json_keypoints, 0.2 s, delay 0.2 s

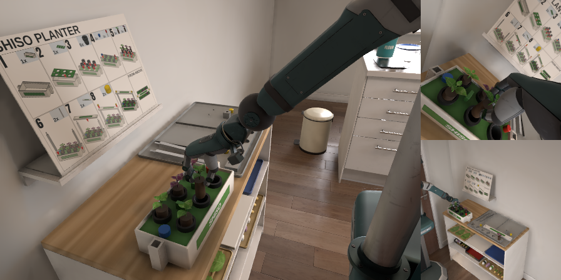R 39 553 1008, 0 9 -100, -1 100 9, 21, tips 15 29 124, 21 65 126, 4 64 125. Base. Camera -436 284 1438, 77 38 -51, 42 -90 -4
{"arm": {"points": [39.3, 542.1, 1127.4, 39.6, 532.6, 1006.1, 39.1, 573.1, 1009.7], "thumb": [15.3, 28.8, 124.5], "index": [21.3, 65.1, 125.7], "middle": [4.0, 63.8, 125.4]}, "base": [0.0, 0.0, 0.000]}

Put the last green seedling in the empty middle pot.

{"arm": {"points": [40.2, 541.6, 1124.7, 40.2, 539.5, 1004.0, 39.9, 565.4, 1006.4], "thumb": [16.0, 33.2, 123.5], "index": [21.1, 61.7, 124.9], "middle": [4.0, 62.7, 125.1]}}
